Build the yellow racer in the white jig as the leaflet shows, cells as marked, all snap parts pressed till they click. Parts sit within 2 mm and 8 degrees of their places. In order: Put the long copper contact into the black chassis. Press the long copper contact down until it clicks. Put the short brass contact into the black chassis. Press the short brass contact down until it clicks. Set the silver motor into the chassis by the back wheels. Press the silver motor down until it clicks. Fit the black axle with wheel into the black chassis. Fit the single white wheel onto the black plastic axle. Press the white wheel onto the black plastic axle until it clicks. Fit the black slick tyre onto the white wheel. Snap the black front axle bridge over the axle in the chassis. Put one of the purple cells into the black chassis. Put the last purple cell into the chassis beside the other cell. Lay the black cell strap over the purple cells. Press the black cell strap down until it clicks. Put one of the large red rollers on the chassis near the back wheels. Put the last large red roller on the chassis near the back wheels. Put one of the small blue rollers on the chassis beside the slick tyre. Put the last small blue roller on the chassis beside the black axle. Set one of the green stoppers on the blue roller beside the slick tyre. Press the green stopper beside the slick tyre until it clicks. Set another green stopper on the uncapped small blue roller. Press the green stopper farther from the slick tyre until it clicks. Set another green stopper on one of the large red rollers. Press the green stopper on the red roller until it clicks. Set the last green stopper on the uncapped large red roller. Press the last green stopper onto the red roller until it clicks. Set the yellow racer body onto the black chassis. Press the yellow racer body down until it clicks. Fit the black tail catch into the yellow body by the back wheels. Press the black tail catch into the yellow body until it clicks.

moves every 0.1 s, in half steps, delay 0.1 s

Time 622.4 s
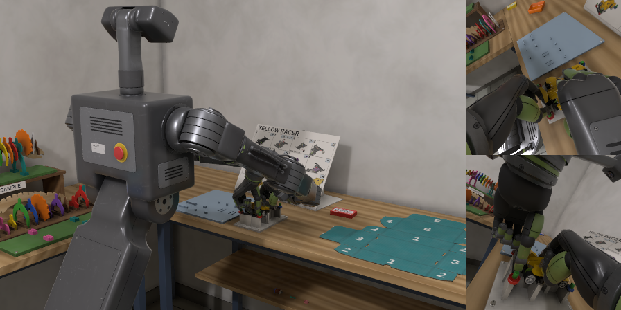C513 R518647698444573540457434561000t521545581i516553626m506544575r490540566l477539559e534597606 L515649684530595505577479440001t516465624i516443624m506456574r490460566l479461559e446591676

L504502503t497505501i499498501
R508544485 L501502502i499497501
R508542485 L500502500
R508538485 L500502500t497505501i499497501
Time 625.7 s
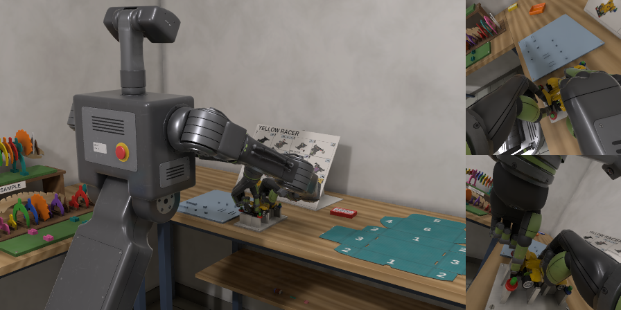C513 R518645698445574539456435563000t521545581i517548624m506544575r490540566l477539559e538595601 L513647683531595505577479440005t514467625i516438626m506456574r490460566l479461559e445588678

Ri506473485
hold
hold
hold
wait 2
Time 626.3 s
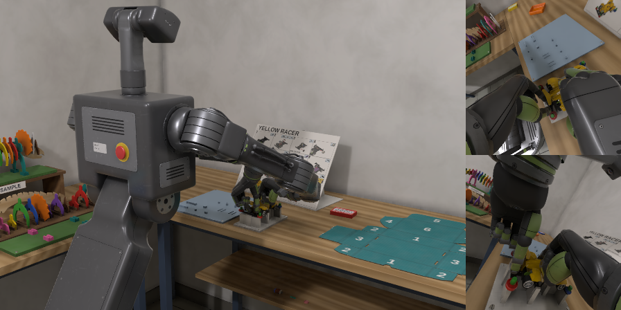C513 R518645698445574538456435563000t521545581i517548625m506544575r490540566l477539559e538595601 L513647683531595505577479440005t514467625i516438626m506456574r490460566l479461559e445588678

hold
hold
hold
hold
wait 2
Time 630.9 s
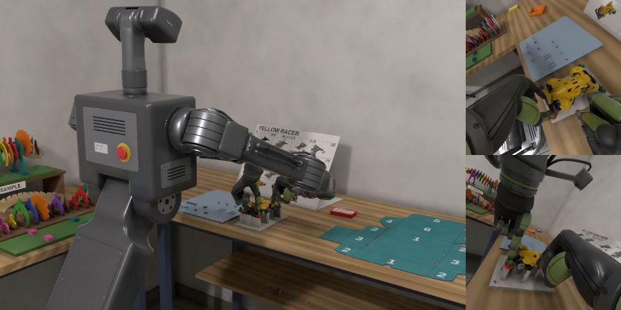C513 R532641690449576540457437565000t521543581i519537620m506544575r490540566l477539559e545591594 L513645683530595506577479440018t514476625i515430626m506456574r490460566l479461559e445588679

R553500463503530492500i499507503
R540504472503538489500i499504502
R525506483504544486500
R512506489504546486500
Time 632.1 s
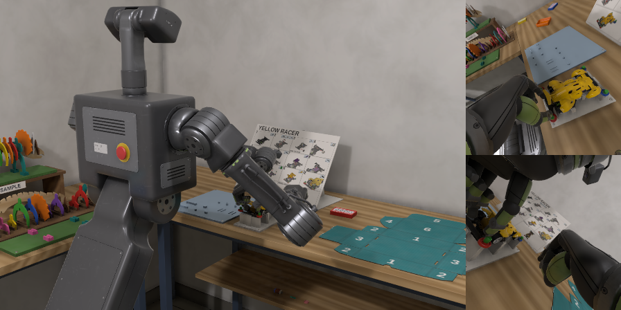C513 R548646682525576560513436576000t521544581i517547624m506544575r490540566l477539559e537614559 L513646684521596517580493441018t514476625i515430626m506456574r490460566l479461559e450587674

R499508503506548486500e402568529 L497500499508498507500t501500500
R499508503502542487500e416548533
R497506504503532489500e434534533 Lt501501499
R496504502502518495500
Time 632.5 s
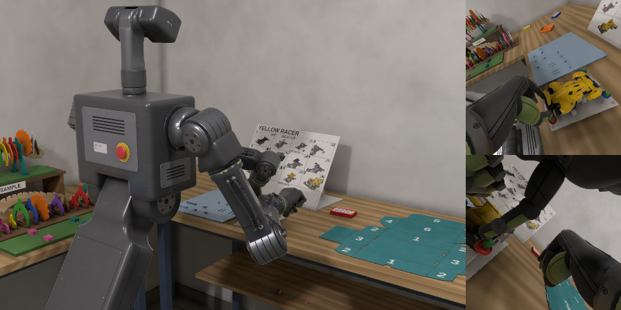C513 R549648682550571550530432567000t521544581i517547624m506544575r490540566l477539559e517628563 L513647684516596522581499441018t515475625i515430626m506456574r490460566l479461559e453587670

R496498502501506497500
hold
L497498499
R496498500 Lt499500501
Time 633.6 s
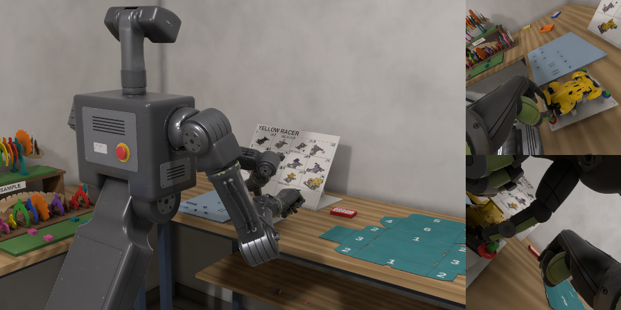C513 R549649682554570548532431564000t521544581i517547624m506544575r490540566l477539559e512630566 L513647684516596522581499441017t515475625i515430626m506456574r490460566l479461559e453587670

hold
hold
hold
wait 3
L496500502501504502500
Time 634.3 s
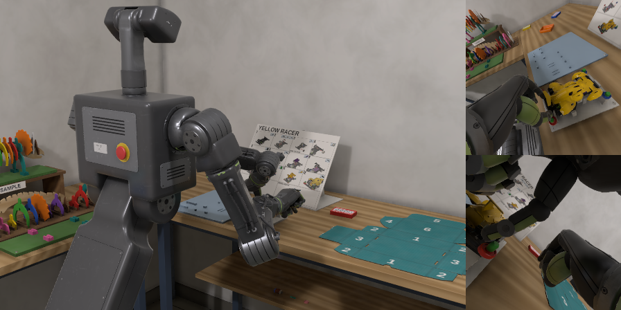C513 R549649682554570548532431564000t521544581i517547624m506544575r490540566l477539559e512630566 L513647685516596522581499441018t515476625i515430626m506456574r490460566l479461559e453587671

L497500504501508502500
L498502505501508502500
L499502507500506500500
L499502507
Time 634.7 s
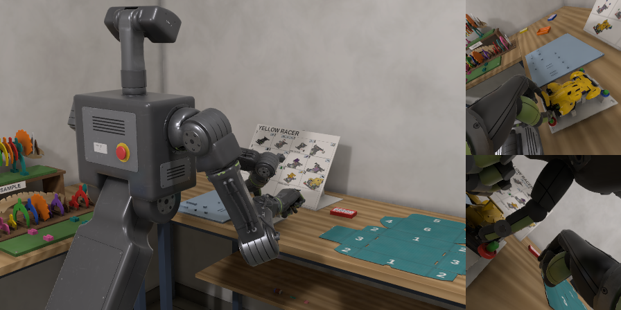C513 R549649682554570548532431565000t521544581i517547624m506544575r490540566l477539559e512630566 L513647686516596521578501437018t515476625i515430626m506456574r490460566l479461559e452587671

L501502506
L500502504
L499500503
L499498503
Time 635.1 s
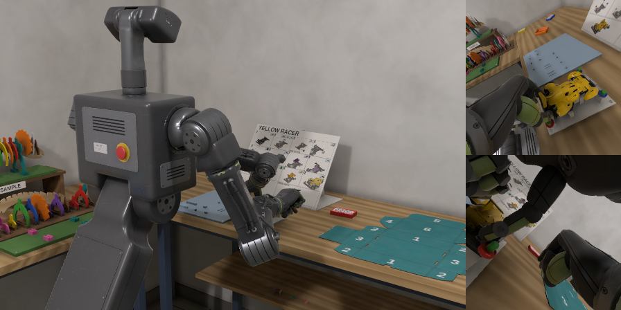C513 R549649682554570548532431565000t521544581i517547624m506544575r490540566l477539559e512630566 L513648687517596521578500437018t515476625i515430626m506456574r490460566l479461559e452587671

hold
L498498501
L499498503
hold
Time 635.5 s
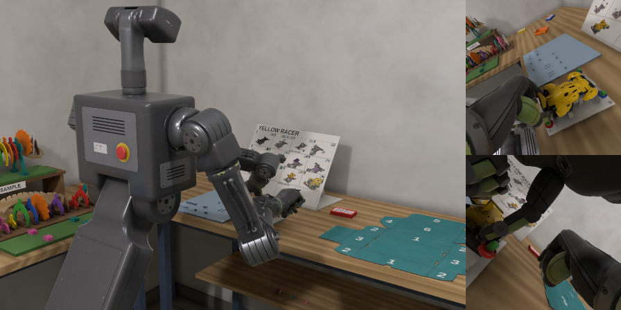C513 R549649682554570548532431565000t521544581i517547624m506544575r490540566l477539559e512630566 L514648688516596521578500437018t515476625i515430626m506456574r490460566l479461559e452587671

L498498501
L498498501
hold
hold
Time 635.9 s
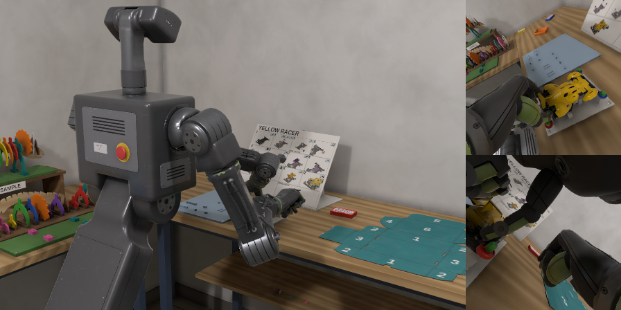C513 R549649682554570548532431564000t521544581i517547624m506544575r490540566l477539559e512630566 L514648688516596521578500437018t515476625i515430626m506456574r490460566l479461559e453587671

hold
Li500500499
L497498499500502500500
L497498499500506500500
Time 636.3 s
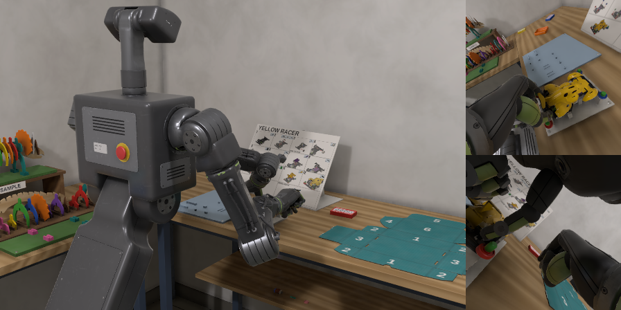C513 R549649682554570548532431565000t521544581i517547624m506544575r490540566l477539559e512630566 L514648688517596521578500437018t515476625i515430626m506456574r490460566l479461559e453587671

L496500502500508500500
L496500502500506500500i500499501
L496500500500504500500
L496500500
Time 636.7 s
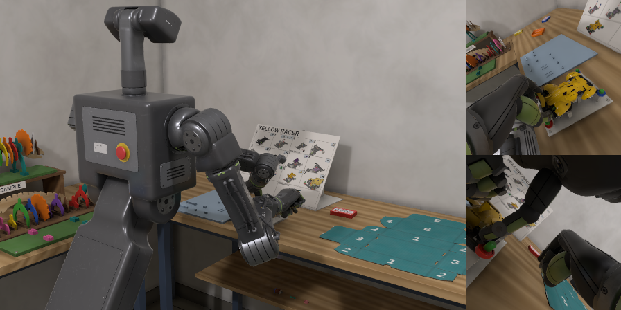C513 R549649682554570548532431565000t521544581i517547624m506544575r490540566l477539559e512630566 L514649688517596520574501433018t515476625i515429626m506456574r490460566l479461559e452587672

L496502500500502500500
Li500500499
hold
Li499500500
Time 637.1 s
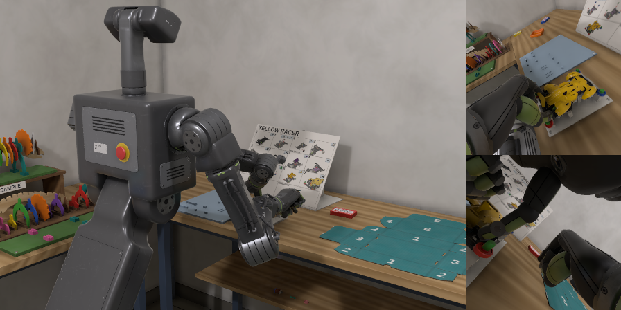C513 R549649682554570548532431564000t521544581i517547624m506544575r490540566l477539559e512630566 L514649688517596520574501432018t515476625i515430625m506456574r490460566l479461559e451587672

Li499501500
hold
Lt500494500i500504500
L496498497499500498500
L495496496
L495494498498500496500t500497500i500504501
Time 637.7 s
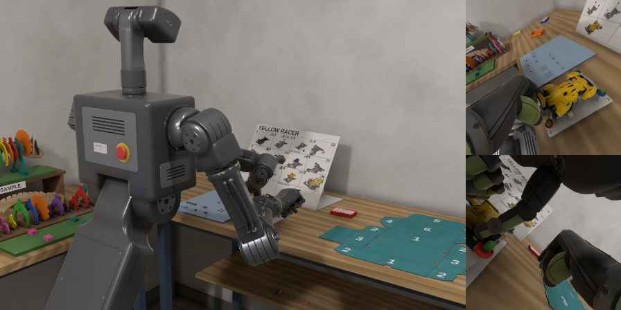C513 R549649682554570548532431564000t521544581i517547624m506544575r490540566l477539559e513630566 L514649688518596520574500432012t515471625i515433625m506456574r490460566l479461559e451587672

L493494499496500497500t501492498i501507499m500500499r500500499
L491496500496500497500t500499500i500502500m500501500r500500501
L493498499m500500501
L495498498m500500501r500500501
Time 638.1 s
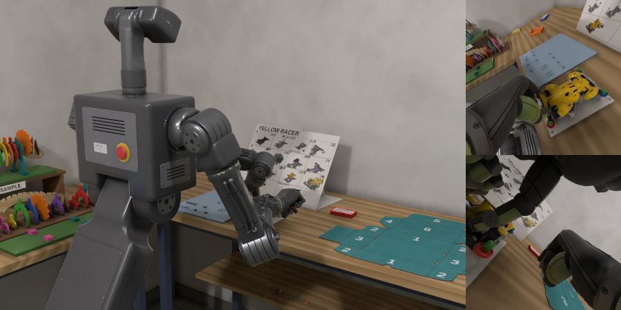C513 R549649682554570548532431564000t521544581i517547624m506544575r490540566l477539559e512630566 L513648688519596518574498432005t515467624i516437625m506457574r490460566l479461559e449587674

hold
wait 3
L497496499501502502500t500496499i500503499m500500499r500500499
L499496498504504503500t501492498i501507498m500500498r500500498l500499499
Lt500497499i500502499m500500499r500500499l500499500
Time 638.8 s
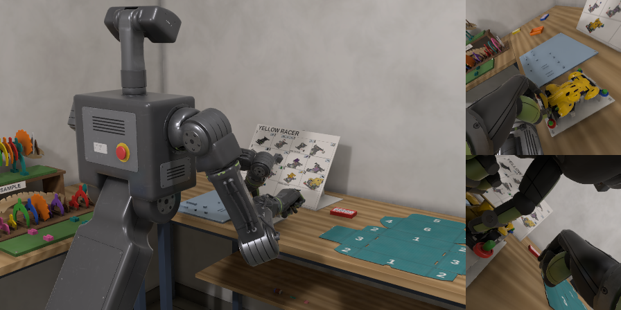C513 R549649682554570548532431565000t521544581i517547624m506544575r490540566l477539559e513630566 L512648688519597518573498432007t515468624i515436626m506456575r490460566l479461559e449587675

L500496500t501494499i501505499m500500499r500500499l500499499
L500496500t501490497i501509497m500500497r500500497l500500497
L500498500500500500500t501493498i501507498
Lt500497499i500504499m500500497r500500497l501500498
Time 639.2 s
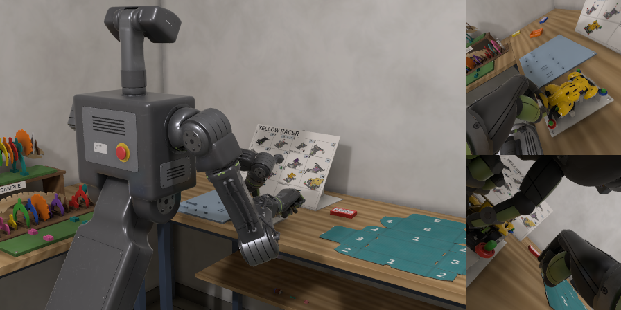C513 R549649682554570548532431565000t521544581i517547624m506544575r490540566l477539559e513630566 L513648688518596519572500431000t515461623i516442624m506456572r490460564l479460558e450587674

L497498499t500501500i500501500m500500497r500500497l501499498
Li500502500m500500497l501499498
Lm500500497r500500497l500500498
Lm500500497r500499497l500500498
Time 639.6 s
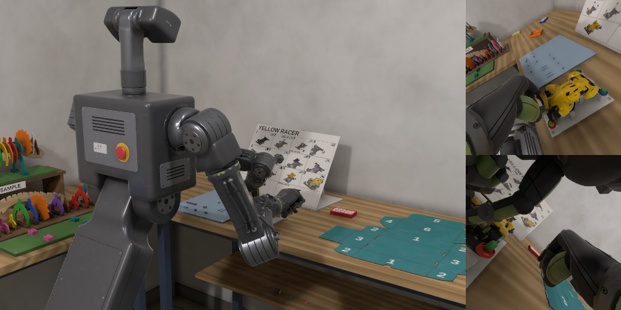C513 R549649682554570548532431565000t521544581i517547624m506544575r490540566l477539559e513630566 L513648688518596519572500431000t515459622i516444624m506456568r490460561l479460555e450587674

Lt501499500m500500497
Lm500500497l500499498
L499498498502500499500t500505502i499496501m500499498r500499499
L500496496506496495500t500506502i499495501m500500502r500499502l500500502
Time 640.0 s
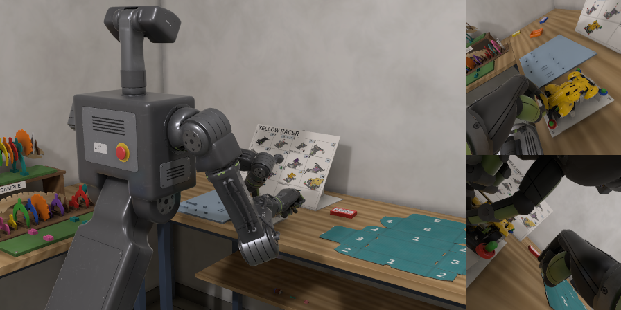C513 R549649682554570548532431564000t521544581i517547624m506544575r490540566l477539559e513630566 L513648688518596519572500431000t515459622i516445624m506456565r490459558l479460552e450587674

L499496494512494489500m500501505r500500504l501501504
L496496493514494488500m500501506r500501505l501501505
L495498494512494489500m500500505r500501504
L494500497512496489500t500503501i500500501m500500503l500500502
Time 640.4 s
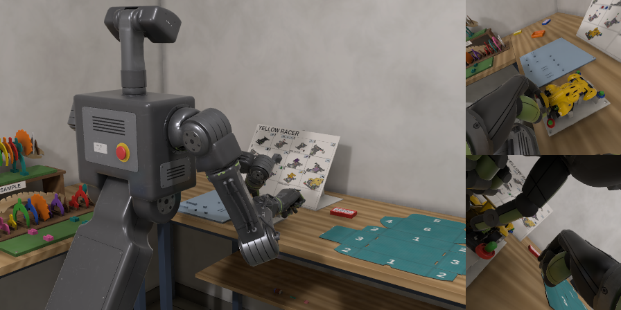C513 R549649682554570548532431564000t521544581i517547624m506544575r490540566l477539559e512630566 L513648687524593527575500434002t515465624i516439625m506457569r490459561l479460555e449588674

L495500498510496493500m500500502r500500502l500500502
L497498499504498495500m500500502r500500502
Lm500500502r500500502l500500502
Lm500500502r500500502
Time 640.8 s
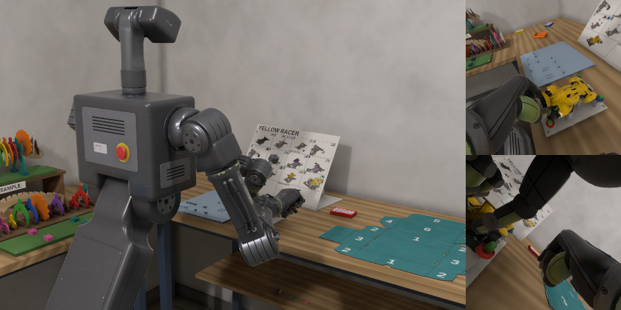C513 R549649682554570548532431564000t521544581i517547624m506544575r490540566l477539559e513630566 L513648686529590533576500436005t515467625i516439626m507457572r490459564l479460558e448590674

Ll500501501
L496498500i500500499
L494498501e497508499
Le496510497
hold
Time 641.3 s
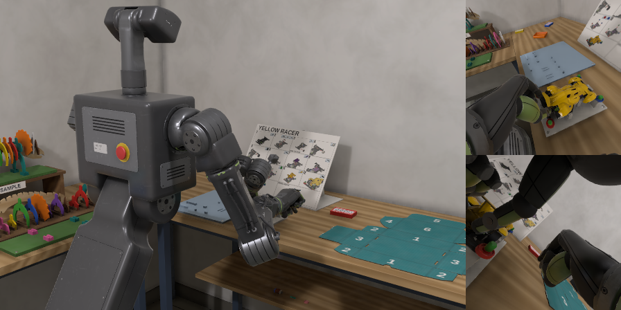C513 R549649682554570548532431565000t521544581i517547624m506544575r490540566l477539559e513630566 L513648687529590533576499436005t515468625i516439625m507457574r490460566l479461560e448591674

hold
hold
L498498501
L499500503502498499500
hold
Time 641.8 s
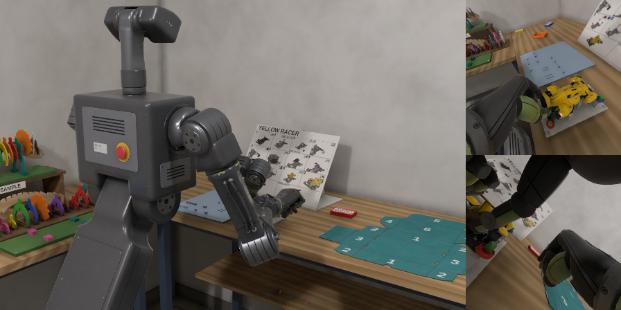C513 R549649682554570548532431564000t521544581i517547624m506544575r490540566l477539559e512630566 L513648687529590533577499436005t515468625i516439625m507457574r490460566l479461560e447591674

L497500499
L497500499
hold
L497500499
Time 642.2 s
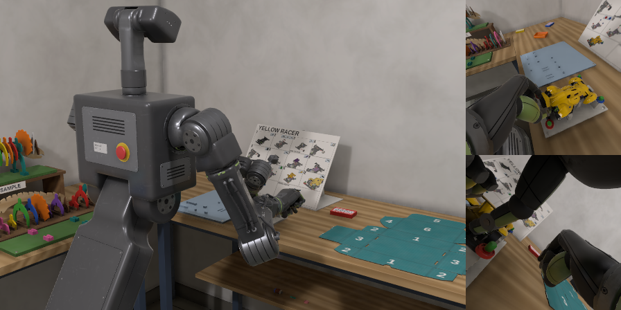C513 R549649682554570548532431565000t521544581i517547624m506544575r490540566l477539559e512630566 L513648687529590534577500436005t515468625i516439625m507457574r490460566l479461560e448592673

L497500499
L498500501
L498500501
L497502499
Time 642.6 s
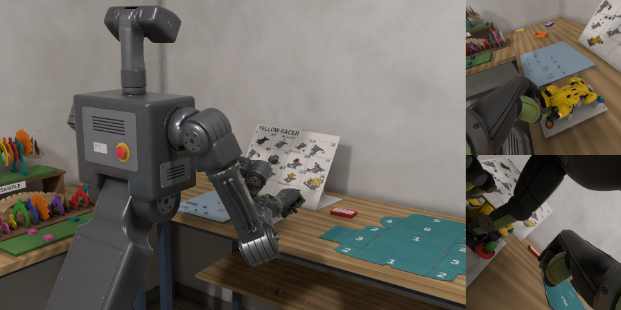C513 R549649682554570548532431564000t521544581i517547624m506544575r490540566l477539559e512630566 L513649687529589534577500436005t515467625i516439625m507457574r490460566l479461560e448592673

hold
L497498499t500500499
hold
Li500500501
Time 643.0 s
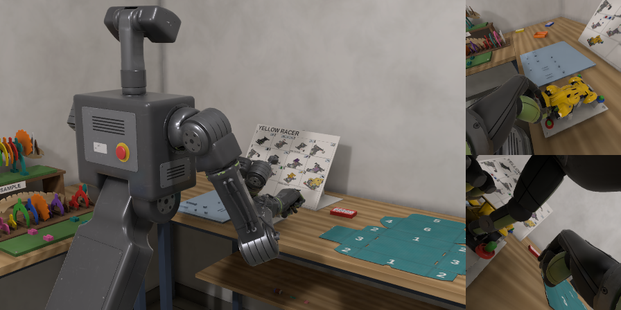C513 R549649682554570548532431564000t521544581i517547624m506544575r490540566l477539559e512630566 L513649687529589534577500436005t515467624i516439625m507457574r490460566l479461560e448592673

hold
hold
hold
Lt500500501
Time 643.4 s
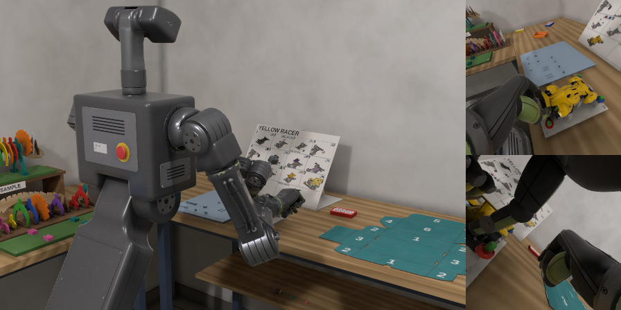C513 R549649682554570548532431564000t521544581i517547624m506544575r490540566l477539559e512630566 L513649687529589534577500436005t515467624i516439626m507457574r490460566l479461560e448592673

L498498501500498500500i499500500
L497500499500492500500
L499500498500488500500i499499500
L499500498500488500500
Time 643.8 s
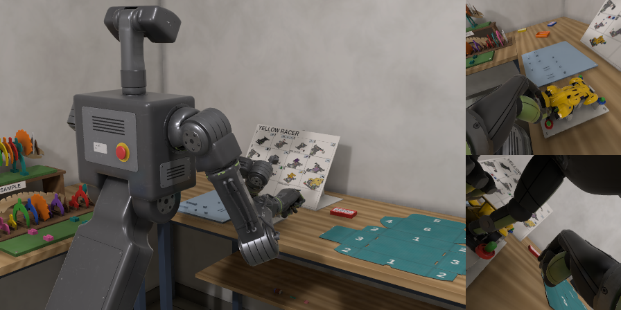C513 R549649682554570548532431564000t521544581i517547624m506544575r490540566l477539559e512630566 L513649687527589535579500439005t515467625i515439626m507457574r490460566l479461560e449592672

L497502499500488500500
L497502499500488500500t499501500
L499500498499488498500
Li500500499
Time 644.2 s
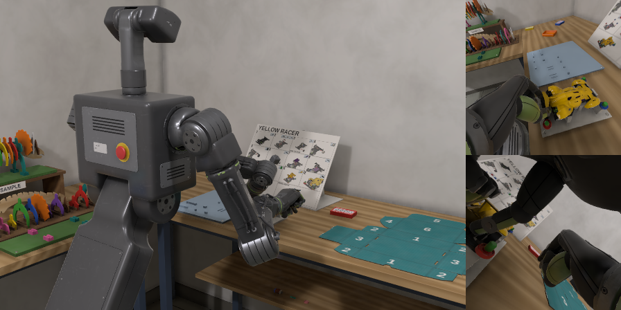C513 R549649682554570548532431564000t521544581i517547624m506544575r490540566l477539559e512630566 L513649687524589538585500447005t515467625i515439626m507457574r490460566l479461560e451592669

L497502499
hold
hold
hold
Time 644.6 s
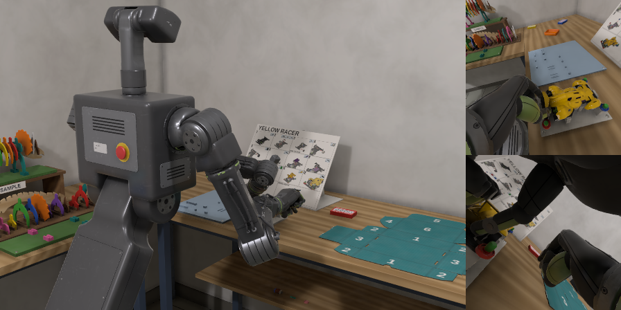C513 R549649682554570548532431565000t521544581i517547624m506544575r490540566l477539559e512630566 L513649687524589538586499449005t515468625i515439625m507457574r490460566l479461560e452592668

L497502499
L497504499
L498504501i499500501
L498506501
Lt500496499i500502500
Lt500492498i501507498m500500498r500500497l500499498
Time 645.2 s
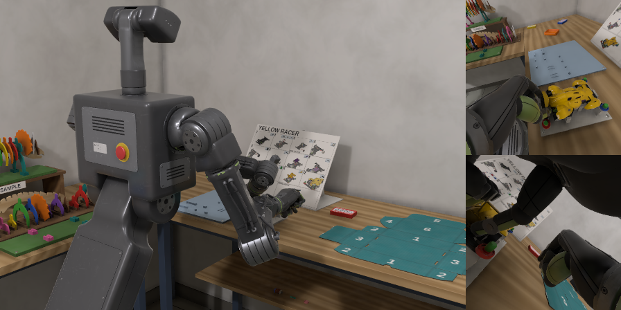C513 R549649682554570548532431564000t521544581i517547624m506544575r490540566l477539559e512630566 L513649687524589538586499449005t515467624i515439626m507457574r490460566l479461560e452592668

Lm500500497l501500497
Lt500496499i501504499m500500497
Lt500495499i501503499m500500497r500500497l501500498
Lt499498500i500502499m500500497l500499498
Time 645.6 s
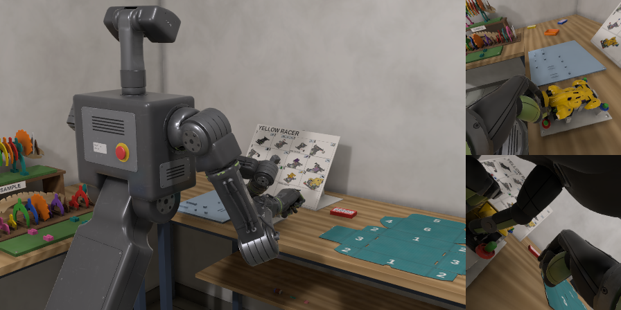C513 R549649682554570548532431564000t521544581i517547624m506544575r490540566l477539559e512630566 L513649687524589538586499449001t516464624i516440625m507456571r490460563l479461557e452592668

L498508501i500501500
Lt499499500m499500500r500499500
L496506502i500501500m500500501l500500501
Lt499500500m500500502r500500502
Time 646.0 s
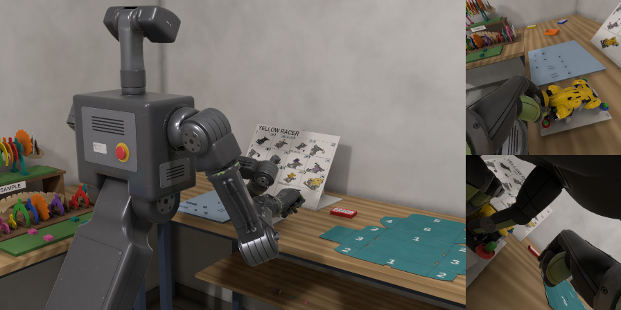C513 R549649682554569548532431564000t521544581i517547624m506544575r490540566l477539559e512630566 L513649687524589538586499448001t516463624i516439625m507456569r490459561l479460555e452592668

L496504502m500500502l500501502
L495496498t499500500
L493488495
L491484491500504500500t500502500m500500501r499500501
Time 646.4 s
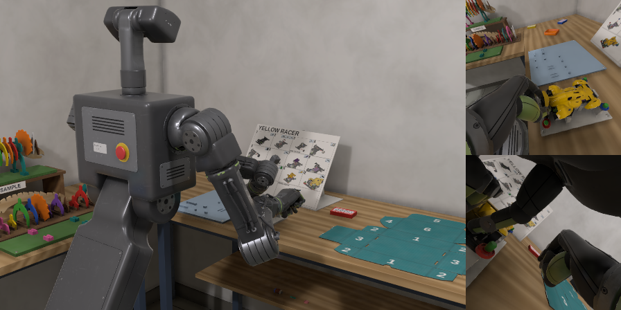C513 R549649682554570548532431565000t521544581i517547624m506544575r490540566l477539559e512630566 L513649687524589538586499448001t516464624i516440625m506456571r491459563l479461557e451592668

L489484488500506500500t500504500i500499500m500500502r499500502l500500502
L484484486501510502500m500500502
L482482487499514503500m500500502r500500502
L477476494493524508500
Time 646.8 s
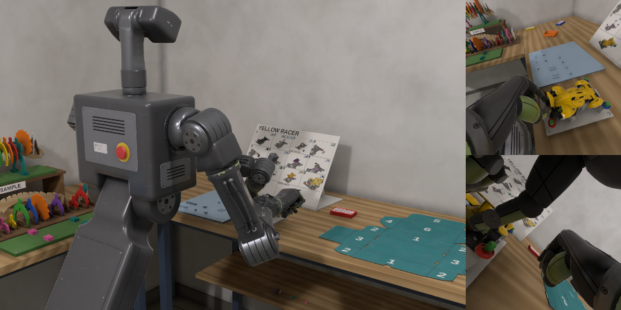C513 R549649682554570548532431565000t521544581i517547624m506544575r490540566l477539559e512630566 L511646684525590537583499444004t515467624i516439625m506457573r490460565l478461559e449592671

L473470501489532513500m500500501e473474548
L471466506488534515500e471466549
L472466508486534516500e471468544
L471468506486534516500e470470541
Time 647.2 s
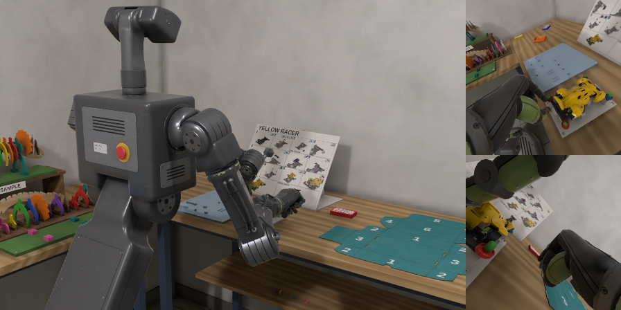C513 R549649682554570548532431565000t521544581i517547624m506544575r490540566l477539559e512630566 L506641684524594525569502428005t515468624i516439625m506457574r490460566l478461559e443588681

L473468505486534516500
L474466507486534516500e471464535
L476468506488532515500e477446534
L478474505491528514500e484440529
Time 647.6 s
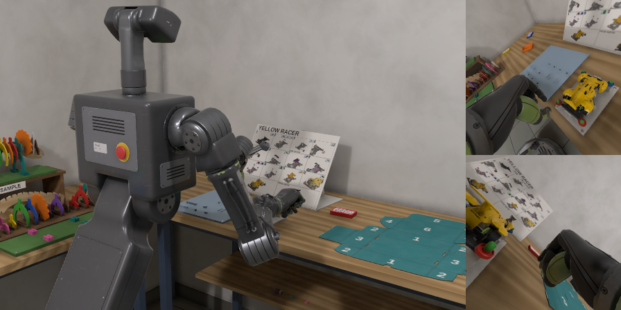C513 R549649682554570548532431564000t521544581i517547624m506544575r490540566l477539559e512630566 L500634685516598510547501412005t515468624i516439625m506457574r490460566l478461559e436581690

L484478504492522511500e488450520
L492488502e494472510
L496494500498502501500e497490504
L497498499e500500500
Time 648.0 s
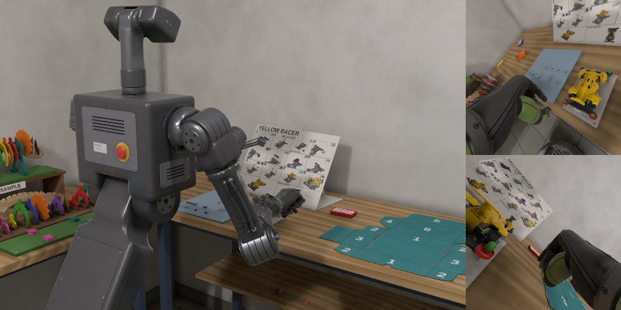C513 R549649682554570548532431565000t521544581i517547624m506544575r490540566l477539559e512630566 L496630685509600503532500405005t515468624i516439625m506457574r490460566l478461559e433570694

L499498498500500500500e502500499
Le500500500
hold
hold
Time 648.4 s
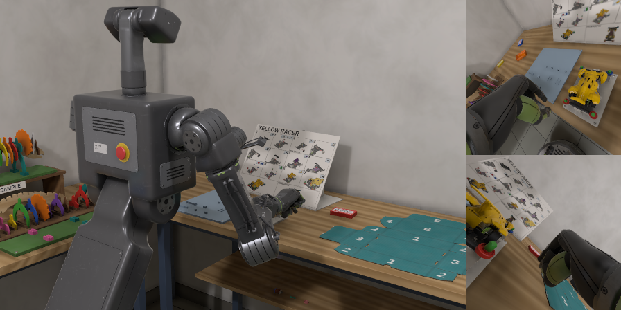C513 R549649682554570548532431565000t521544581i517547624m506544575r490540566l477539559e513630566 L496630685509600502532499405005t515468624i516439625m506457574r490460566l478461559e433570694

hold
hold
L500498500
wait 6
R501486493 L492492502t500513500i499487500
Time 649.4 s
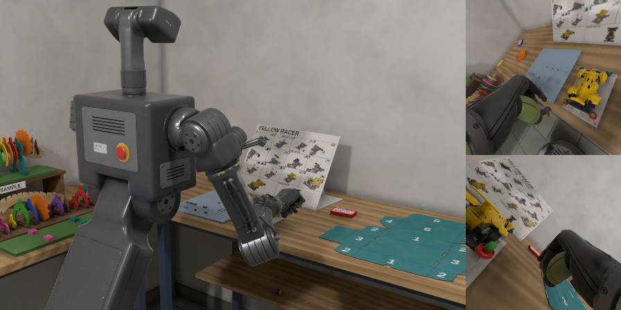C513 R549649682554570548532431565000t521544581i517547624m506544575r490540566l477539559e513630566 L496630685509600502532500405005t515468624i516439625m506457574r490460566l478461559e434570694

R504472486 L483484507t500516500i499484500e489480510
R510458481 L476478510e483462516
R513450477 L471474513e479458516
R512446476 L470470516t500502500e476456515
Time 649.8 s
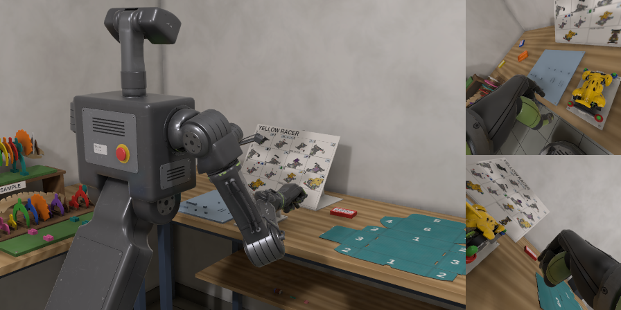C513 R551642679554569548532431564000t521544581i517547624m506544575r490540566l477539559e516630563 L492627687509600503532500405027t515482624i515424625m506457574r490460566l478461559e431566696

R512448476 L471472518e476454515
R509460479e519496488 L474480511e482462509
R508468485e522492491 L481484508e487472505
R504480491e516490496 L490488503e493484504
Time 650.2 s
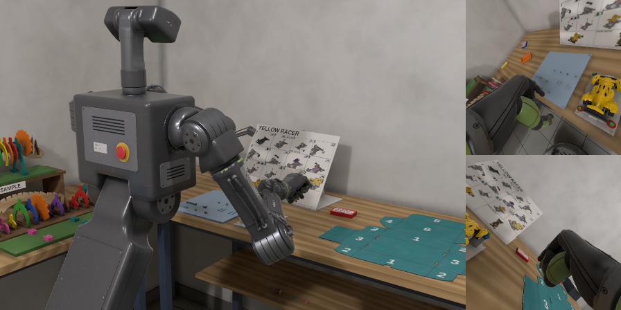C513 R554633674553570548532431564000t521544581i517547624m506544575r490540566l477539559e521626559 L487622690509600502532499405029t515483624i515423625m506457574r490460566l478461559e426557699

R501492497
L498498501
hold
L497498499
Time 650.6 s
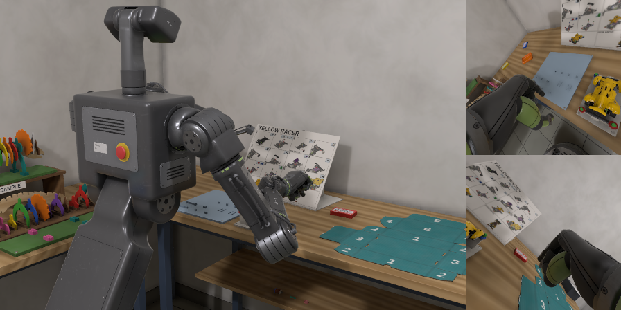C513 R554631673554570548532431564000t521544581i517547624m506544575r490540566l477539559e523625558 L486621691509600502532499405029t515483624i515423625m506457574r490460566l478461559e426555699

hold
hold
hold
hold
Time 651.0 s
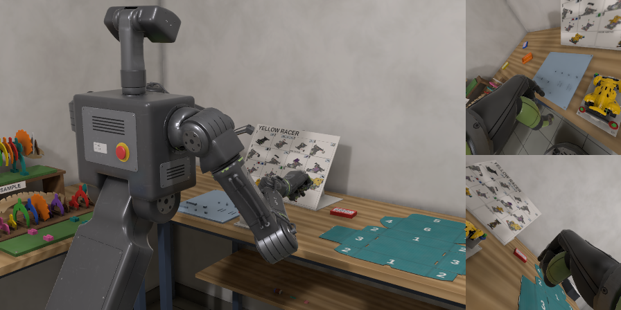C513 R554631673554569548532431564000t521544581i517547624m506544575r490540566l477539559e523625558 L486621691509600502532500405029t515483624i515423625m506457574r490460566l478461559e426555700

hold
hold
hold
